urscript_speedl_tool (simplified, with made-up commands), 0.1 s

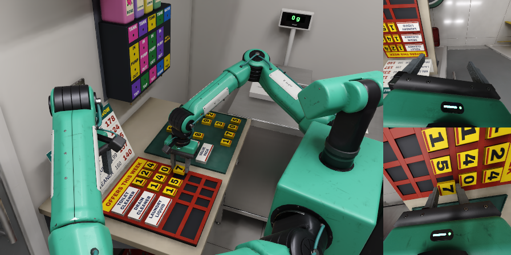R -4 779 893, 0 100 1, -94 0 35, 43. L -210 520 528, 0 100 0, -52 0 -85, 110. Camera 1730, 3 56 83, 100 -5 0

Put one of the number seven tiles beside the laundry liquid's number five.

right: speedl(in_tool([0.006, -0.003, 0.001, 0.00, 0.00, 0.00]), a=5)
right: rq_move(178)
left: speedl(in_tool([0.000, 0.001, 0.000, 0.00, 0.00, 0.00]), a=5)
left: rq_move(0)
